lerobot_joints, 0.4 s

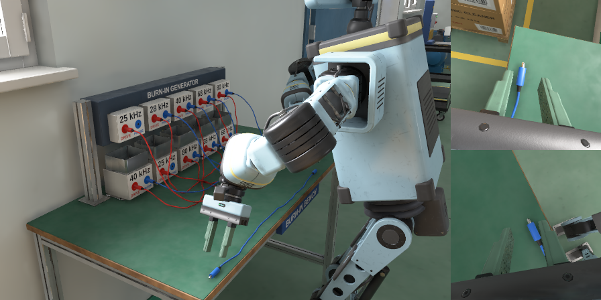R joints 97 20 -116 129 -98 98 38, 226 -166 66, -13 -49 -86, -97 24 0, 34. L joints 103 99 -126 135 -141 84 -43, 220 527 63, 0 49 -87, 100 -3 -2, 34. Torso joints 474. Base. Camera -229 1217 624, 49 -80 -35, -85 -52 0
{"right_j1.pos": 97.1, "right_j2.pos": 19.6, "right_j3.pos": -116.5, "right_j4.pos": 128.7, "right_j5.pos": -98.1, "right_j6.pos": 97.6, "right_j7.pos": 37.8, "right_grip.pos": 31, "left_j1.pos": 103.4, "left_j2.pos": 99.3, "left_j3.pos": -125.7, "left_j4.pos": 134.6, "left_j5.pos": -141.0, "left_j6.pos": 84.0, "left_j7.pos": -42.9, "left_grip.pos": 31, "t1.pos": 474.3, "forward.pos": 0.0, "left.pos": 0.0, "turn_left.pos": 0.0}

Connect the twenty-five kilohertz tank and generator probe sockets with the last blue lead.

{"right_j1.pos": 96.0, "right_j2.pos": 19.4, "right_j3.pos": -117.1, "right_j4.pos": 127.6, "right_j5.pos": -99.1, "right_j6.pos": 96.9, "right_j7.pos": 38.9, "right_grip.pos": 31, "left_j1.pos": 99.7, "left_j2.pos": 98.2, "left_j3.pos": -124.1, "left_j4.pos": 133.8, "left_j5.pos": -142.5, "left_j6.pos": 82.3, "left_j7.pos": -40.2, "left_grip.pos": 31, "t1.pos": 472.3, "forward.pos": 0.1, "left.pos": 0.0, "turn_left.pos": 0.0}
